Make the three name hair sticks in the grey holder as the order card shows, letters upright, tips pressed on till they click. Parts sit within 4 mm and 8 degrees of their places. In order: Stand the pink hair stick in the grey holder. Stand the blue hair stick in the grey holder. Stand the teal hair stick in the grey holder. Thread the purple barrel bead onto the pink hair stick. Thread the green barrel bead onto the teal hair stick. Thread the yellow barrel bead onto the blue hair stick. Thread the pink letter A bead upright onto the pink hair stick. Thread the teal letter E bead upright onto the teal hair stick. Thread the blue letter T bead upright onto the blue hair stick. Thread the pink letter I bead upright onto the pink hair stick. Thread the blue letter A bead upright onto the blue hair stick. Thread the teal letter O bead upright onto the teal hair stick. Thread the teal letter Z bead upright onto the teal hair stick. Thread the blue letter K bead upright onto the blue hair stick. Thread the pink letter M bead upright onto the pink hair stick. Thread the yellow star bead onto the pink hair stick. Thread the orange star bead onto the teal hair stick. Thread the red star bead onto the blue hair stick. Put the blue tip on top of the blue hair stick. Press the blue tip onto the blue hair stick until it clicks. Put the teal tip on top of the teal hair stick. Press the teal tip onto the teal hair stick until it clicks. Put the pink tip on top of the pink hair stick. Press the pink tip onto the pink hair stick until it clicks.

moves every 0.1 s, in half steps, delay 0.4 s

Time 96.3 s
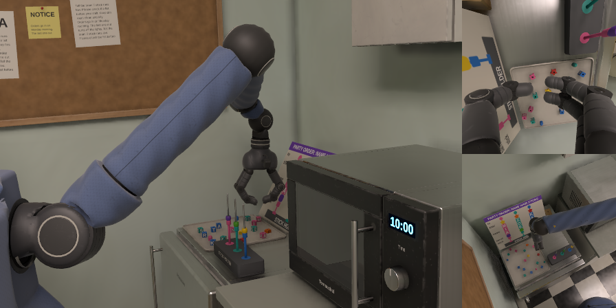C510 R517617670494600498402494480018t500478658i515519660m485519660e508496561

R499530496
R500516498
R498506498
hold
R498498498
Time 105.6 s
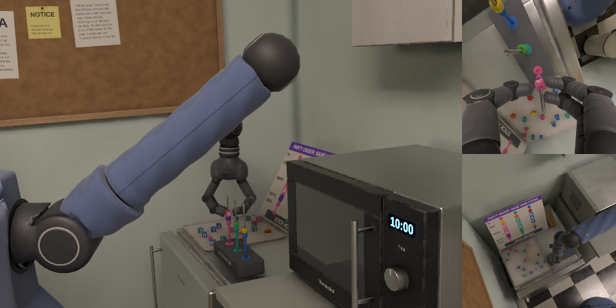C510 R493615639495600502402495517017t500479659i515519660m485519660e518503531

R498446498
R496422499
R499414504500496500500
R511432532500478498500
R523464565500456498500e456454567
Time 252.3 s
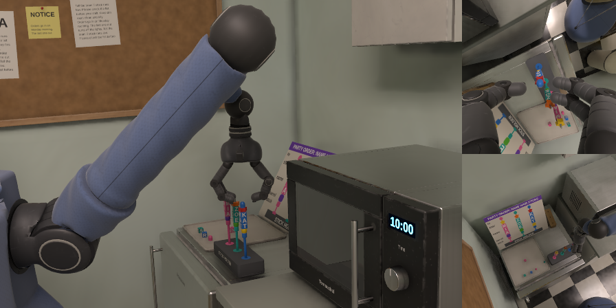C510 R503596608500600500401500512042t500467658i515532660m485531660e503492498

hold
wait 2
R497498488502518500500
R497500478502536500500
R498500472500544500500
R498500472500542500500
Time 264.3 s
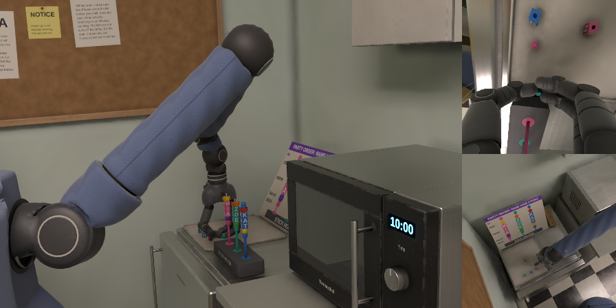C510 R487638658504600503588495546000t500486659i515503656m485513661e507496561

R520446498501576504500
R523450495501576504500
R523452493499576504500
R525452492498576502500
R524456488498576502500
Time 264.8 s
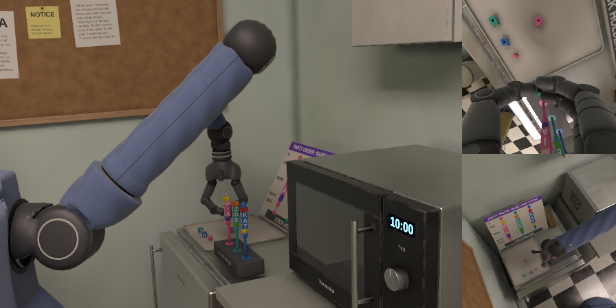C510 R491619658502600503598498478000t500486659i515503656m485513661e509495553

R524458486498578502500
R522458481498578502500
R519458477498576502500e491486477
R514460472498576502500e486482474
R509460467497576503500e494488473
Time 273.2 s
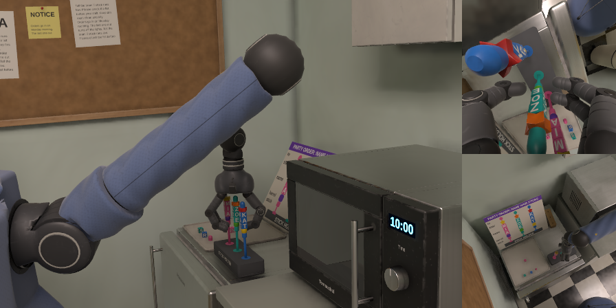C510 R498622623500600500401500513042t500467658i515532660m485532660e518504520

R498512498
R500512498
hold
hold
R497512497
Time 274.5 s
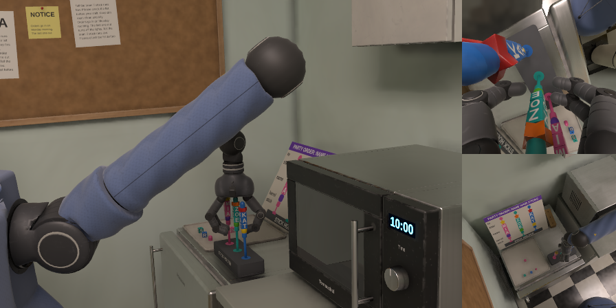C510 R498624623500600500401500513042t500467658i515532660m485532660e520505521

R497480497
R498462498
R498440498
R498426498
R498420498
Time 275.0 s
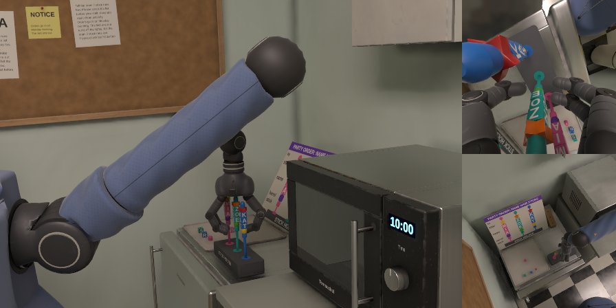C510 R498623623500600500401500513042t500467658i515532660m485532660e519505520

R498422498
R500432498
R498448498e476474493
R498464500
R498478498
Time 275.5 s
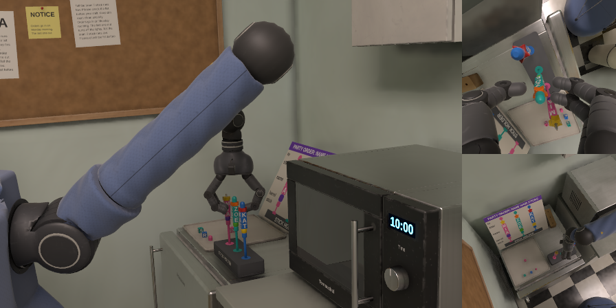C510 R498606623500600500401500513042t500467658i515532660m485532660e513498516

R498490498
R500494498
hold
hold
hold
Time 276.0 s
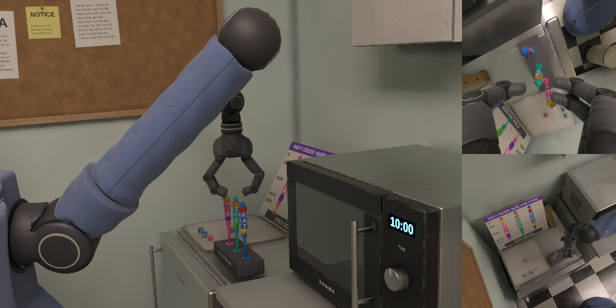C510 R498596623500600500401500513042t500467658i515532660m485532660e507492514

hold
hold
R489490515500494500500t500507500i500492500m500492500
R479484535500488500500i500488500m500488500
R470496558500482500500t500506500
R465512573500476502500i500495500m500495500
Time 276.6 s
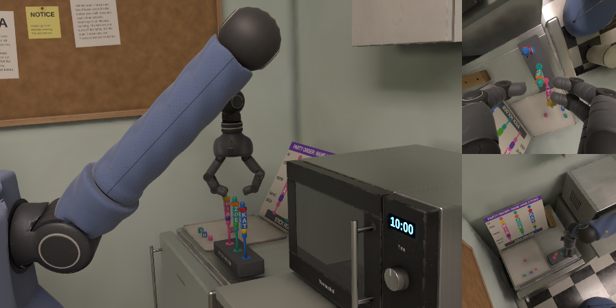C510 R498596623500600500401500513042t500467658i515532660m485532660e507491514

R463528582500470502500i500498500m500498500
R460538587501464504500t500502500e512516600
R458546585501460504500t500504500e523534603
R459552583501458504500t500501500i500499500m500499500e517532601
R463558580503458503500t500502499i500497499m500497499
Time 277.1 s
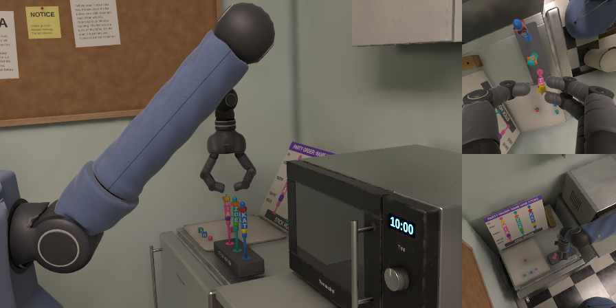C510 R492596635500600499400500500024t500474658i515521660m485521660e505488527

R462562576503458503500t500501500i500499500m500499500
R464568569503462503500t500503499i500498499m500498499e518548588
R470572560503466503500t500501500i500501500m500501500e524558581
R479570546503472503500
R482562531505478503500t500500501
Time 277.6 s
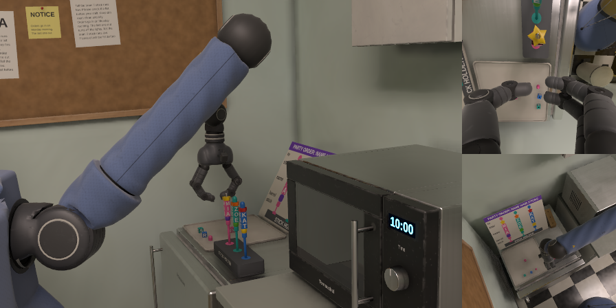C510 R483607656498600497405497468020t500477659i515520660m485520660e505492555

R489552515504484501500
R495542505502490502500
R498526500502496502500
R500514500
R500506498
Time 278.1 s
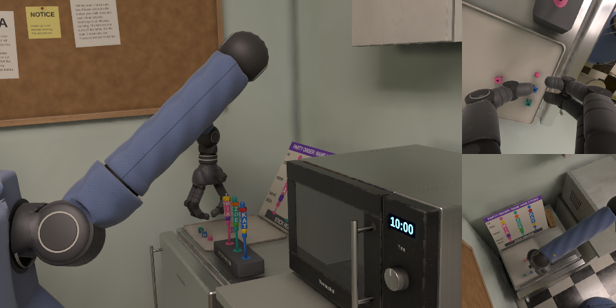C510 R475628674496600496422494438018t500479658i515519660m485519660e505500576

hold
hold
hold
R497510497
R497524497
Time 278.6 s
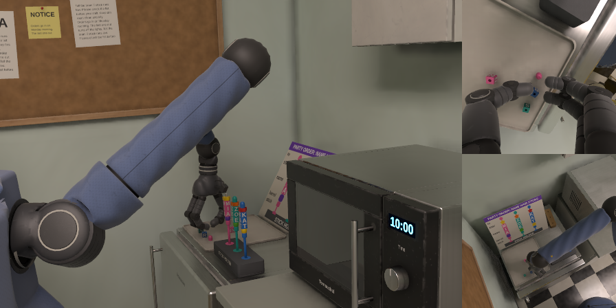C510 R475636675495600497424494435018t500479659i515519660m485519660e507504579

R497530497
R498528498
R497522497
R497516497
R498508498
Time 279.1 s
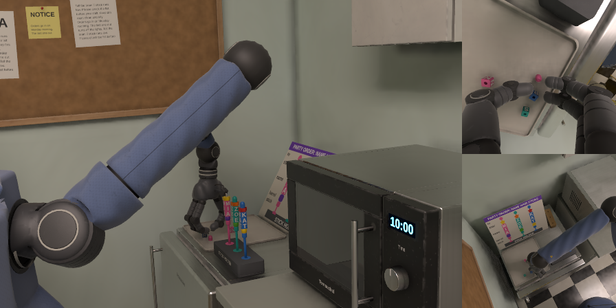C510 R475639675495600497424494435018t500479659i515519660m485519660e507505580

hold
hold
hold
Rt500506500i500496501m500495501
hold
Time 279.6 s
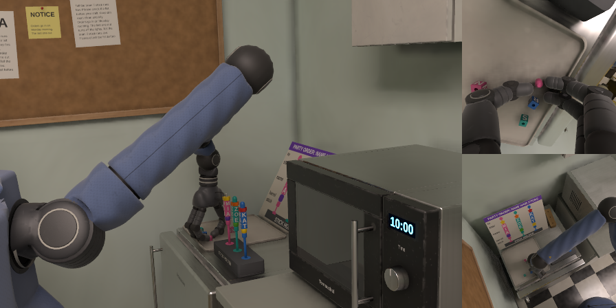C510 R475645675495600497424494435018t500479659i515519660m485519660e508508582

Ri500495500m500495500
Rt500504500i500495500m500494500
Ri500495500m500494500
Rt500498500i500500499m500495500
Rt500501499i500498499m500499499
Rt500504497i500496498m500498498
Rt500508495i500493497m500496497
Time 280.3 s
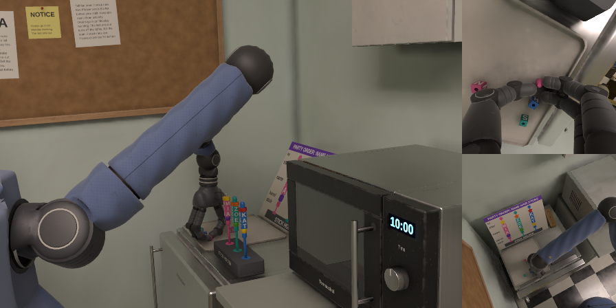C510 R475645675495600497424494435007t500484659i515515660m485514660e508508582

Rt500508495m500496497
Rt500509495i500492496m500496498
Ri500491496
hold
Ri500490496m500499500
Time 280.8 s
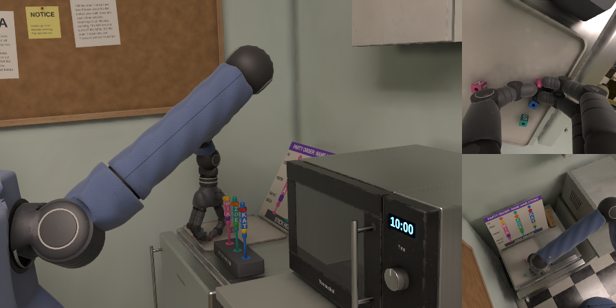C510 R475645675495600497424494435003t500485659i515514660m485508659e508508582

hold
hold
R500494498
R500488498
R497484497
R497482497
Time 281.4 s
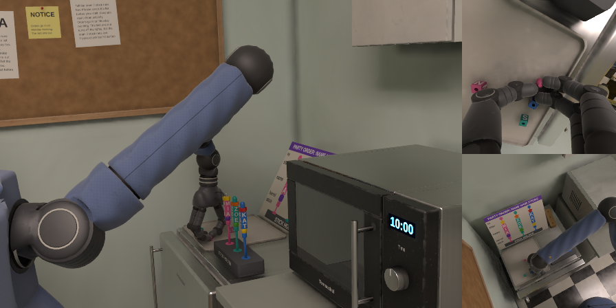C510 R475645675495600497424494435000t500486659i515514661m485504657e508508582

R498478498t500509495i500489495m500499500
R498476500
R498478498
R498484498
R498490498
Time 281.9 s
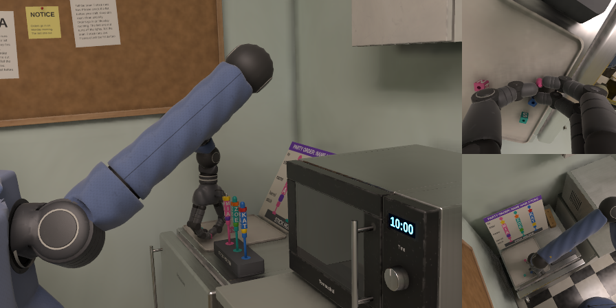C510 R475642674495600497424494435000t500486659i515514661m485503657e508507581

hold
hold
R501470496500506500500
R502440491500514500500
R507416478500522500500
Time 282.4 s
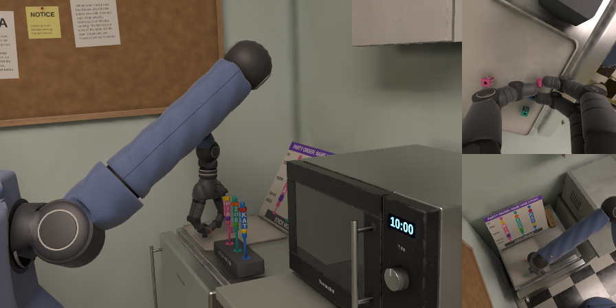C510 R475638674495600497424494435000t500487659i515515661m485503657e507505580

R513406466500530498500
R521398454500540498500
R527396445500546498500
R531398436498548500500
R532400433498548500500
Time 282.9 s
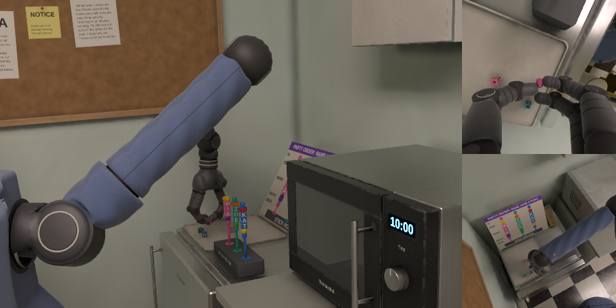C510 R476628672495600498418494442000t500487659i515515661m485503657e507501573

R534406431498546500500
R533410429496544499500
R532422433496538499500e476466428
R526436443498528498500e456448434
R519466455498518498500e458454452
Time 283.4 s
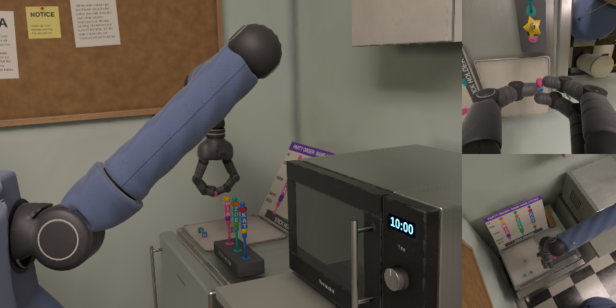C510 R483601658494600501402495480000t500487659i515515661m485503657e511497549

R511494469498512500500e482482473
R507512486
R503512495
R498506498
R495500497
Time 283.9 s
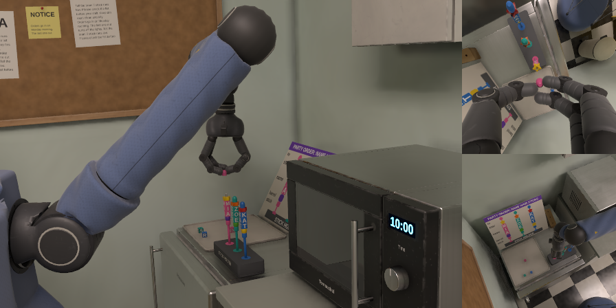C510 R491584642495600502401495510000t500487659i515515661m485503657e505488529

hold
hold
hold
hold
hold
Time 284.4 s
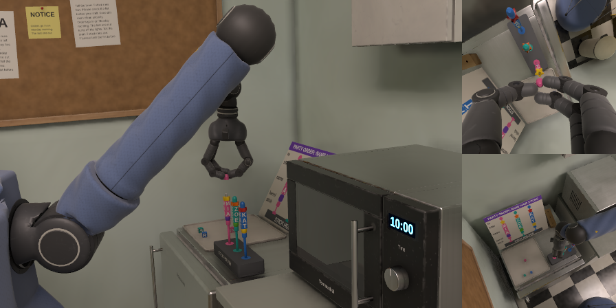C510 R493587640494600502401494513000t500487659i515515661m485503657e505489527

R496512499
R494526499
R494534499t500508495i500488494
R496530499
R497520497
R497510497
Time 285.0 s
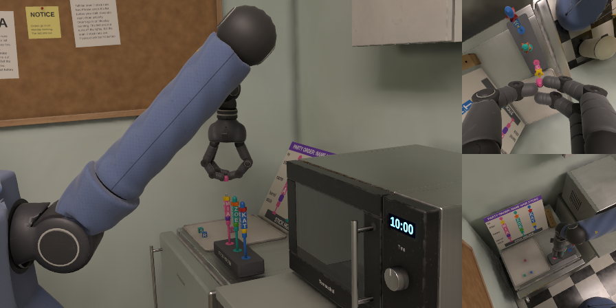C510 R492589640494600502401494513000t500487659i515515661m485503657e506489527

R497506497
hold
hold
hold
R498500498
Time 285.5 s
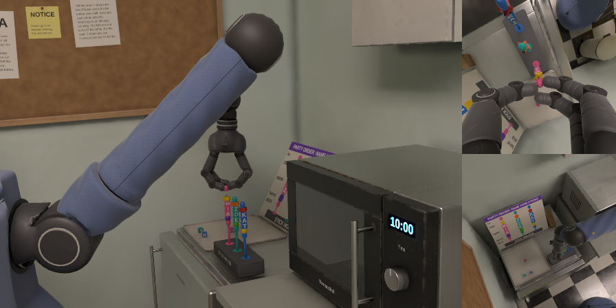C510 R492595640494600502401494513000t500487659i515515661m485503657e509493529

R498504498
R498504498
R498502498
R498502498
R498502498
hold
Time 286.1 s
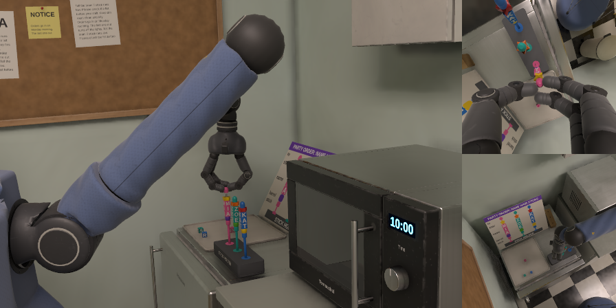C510 R492597640494600502401494513000t500487659i515515661m485503657e510494529

hold
hold
R499502496
R501502496
R502504498
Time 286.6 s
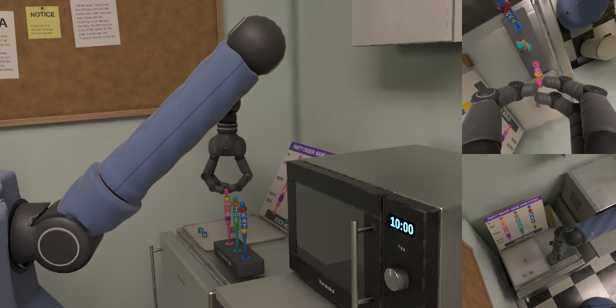C510 R492598640494600502401494513000t500487659i515515661m485503657e511494529

R500506498
R500508498
R499510496
hold
hold
hold
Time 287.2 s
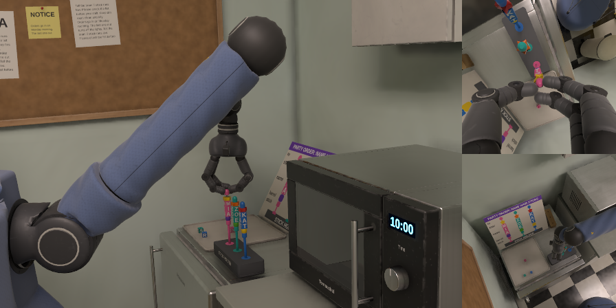C510 R492598640494600502401494513000t500487659i515515661m485503657e511495529

R498504498t500506497i500489494m500501500
Rt500504498i500492496
Rt500501499i500497499
Rt500499500i500501500
Rt500498500i500502501m500502500
Rt500497500i500504501m500503500
Rt500496500i500504500m500505500
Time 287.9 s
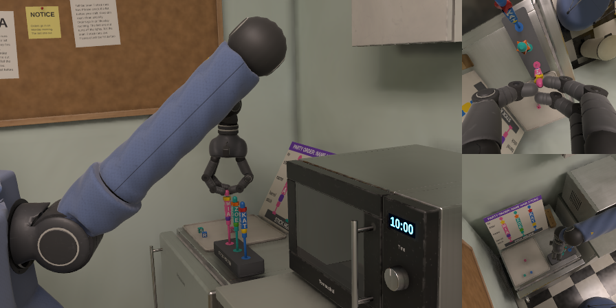C510 R492599640494600502401494513000t500487659i515515660m485503657e511495529

Rt500489500i500511500m500517502
Rt500490500i500509499m500518503
R498496498i500505499
Rt500497500m500507501
hold
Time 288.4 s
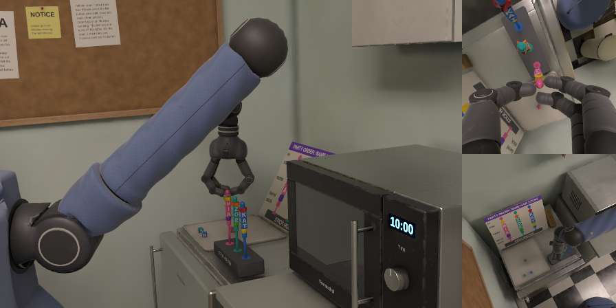C510 R493600640494600502401494513006t500483659i515518661m485506657e512495529

hold
R497500497500500498500t500497500i500502500m500504500
R497512495499500496500t500494500i500506500m500507500
R496526491498500492500
R496546491498500492500
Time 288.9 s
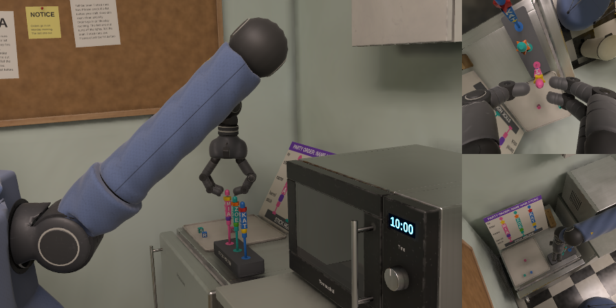C510 R492600640494600502401494513030t500473659i515526660m485525660e512495529

R494560493499500494500i500501500
R497564495
R497560497
R497548497
R497534497
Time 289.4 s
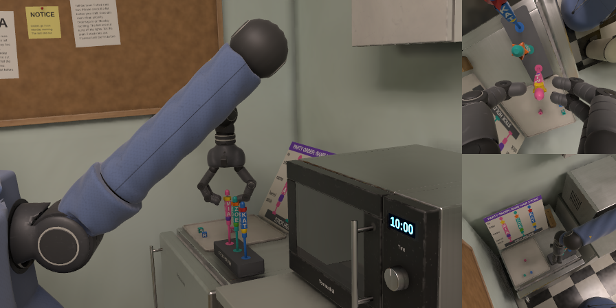C510 R492608639499600500401499513042t500467659i515532660m485532660e512496532

R498518498
R498512498
R498508498
R497510497
R500514498
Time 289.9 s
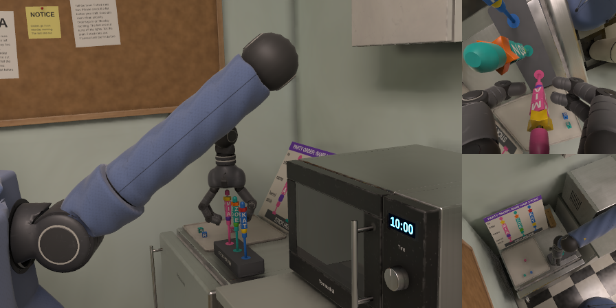C510 R492622638500600500401500513042t500467659i515532660m485532660e517503536

R500516498
R500514498
R499512496
hold
hold
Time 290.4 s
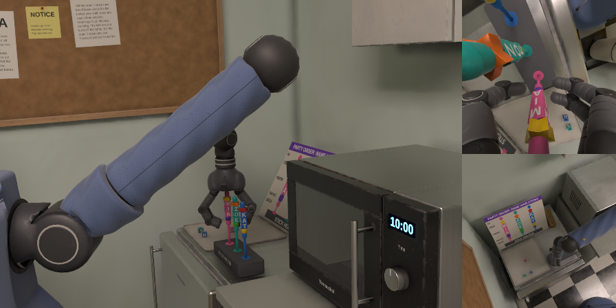C510 R492624639500600500401500513042t500467659i515532660m485532660e518504537

R500508498
R499504496
R497502497
R497500497
R497498497
R499492496
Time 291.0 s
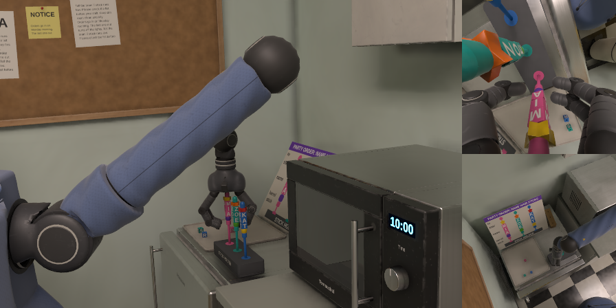C510 R492624639500600500401500513042t500467659i515532660m485532660e519504537

R500480498
R498462498
R498442498
R498426498e474464483
R498418498e468460485
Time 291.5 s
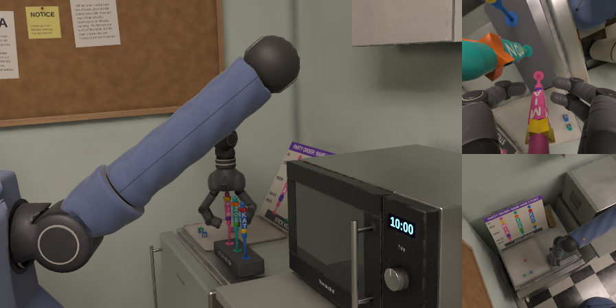C510 R492623638500600500401500513042t500467659i515532660m485532660e518504536

R498420498
R498432498
R500448498
R500466498
R498480498
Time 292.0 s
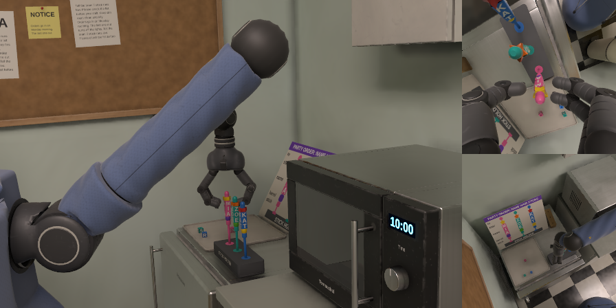C510 R492606638500600501401500513042t500467659i515532660m485532660e512496532

R498488498
R498492498
hold
hold
hold
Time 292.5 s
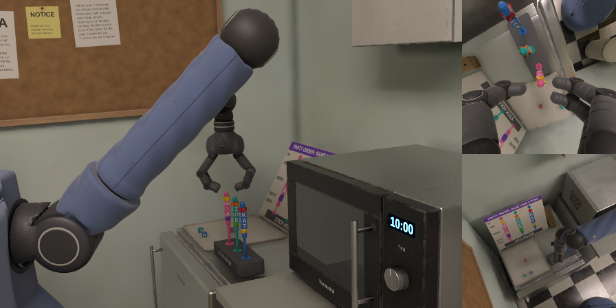C510 R492596638500600500401500513042t500467659i515532660m485532660e507491529

R507498511
R515500519
R515508519
R508514510
R503512503
R500508498
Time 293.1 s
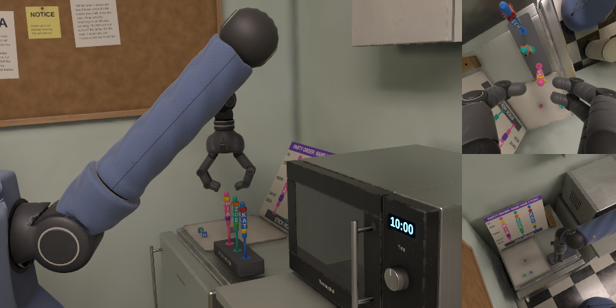C510 R493595639500600500401500513042t500467659i515532660m485532660e507490530

R497506497
R497504497
R498502498
R500500498
hold
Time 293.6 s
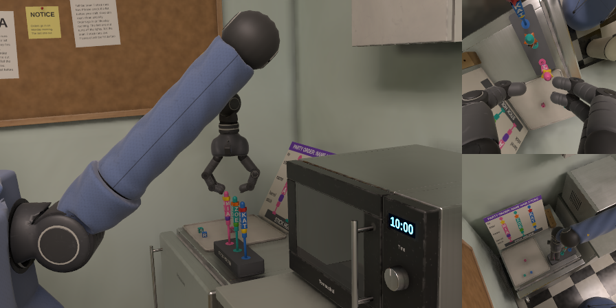C510 R496599643500600500401500513042t500467659i515532660m485532660e508492534

R500496498
R502496498
hold
R499498496
R499496496
